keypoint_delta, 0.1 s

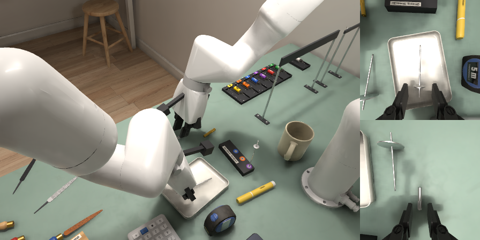R 31 620 593, -21 97 -15, -59 0 81, 28. L 29 614 386, 26 95 16, 53 0 -85, 44. Camera 668, 3 71 71, 100 -4 0

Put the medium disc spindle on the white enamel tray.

R505458504523500468476500533 L495459497521500467479500534
